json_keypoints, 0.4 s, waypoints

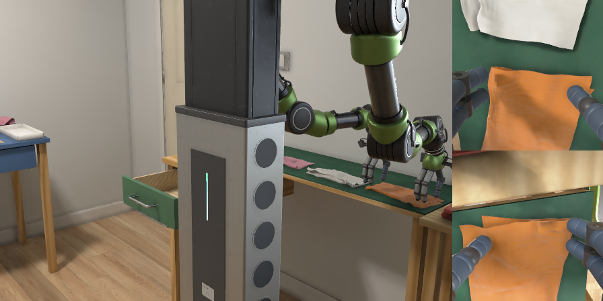R 660 -98 814, -9 0 -100, -100 3 9, 75, tips 0 -45 146, 12 46 147, -12 46 147. L 683 117 818, -9 0 -100, 100 1 -9, 78, tips 0 49 146, 12 -46 147, -12 -46 147. Base. Camera -819 -828 1337, 63 74 -24, 76 -64 0
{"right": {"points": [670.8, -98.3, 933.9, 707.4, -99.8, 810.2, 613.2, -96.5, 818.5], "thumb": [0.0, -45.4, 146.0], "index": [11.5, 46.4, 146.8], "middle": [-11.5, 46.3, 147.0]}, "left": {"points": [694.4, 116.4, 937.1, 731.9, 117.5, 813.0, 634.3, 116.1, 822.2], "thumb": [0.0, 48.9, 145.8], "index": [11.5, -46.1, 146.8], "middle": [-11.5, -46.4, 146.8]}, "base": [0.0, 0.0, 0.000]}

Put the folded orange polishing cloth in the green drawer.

{"right": {"points": [661.5, -94.9, 952.9, 681.9, -96.3, 830.9, 621.7, -94.1, 835.8], "thumb": [0.0, -26.5, 146.1], "index": [11.5, 27.8, 146.9], "middle": [-11.5, 27.6, 147.0]}, "left": {"points": [686.5, 111.5, 956.2, 706.6, 112.5, 833.6, 642.6, 111.7, 840.0], "thumb": [0.0, 30.3, 145.9], "index": [11.5, -27.2, 146.9], "middle": [-11.5, -27.8, 146.9]}, "base": [0.0, 0.5, 0.001]}
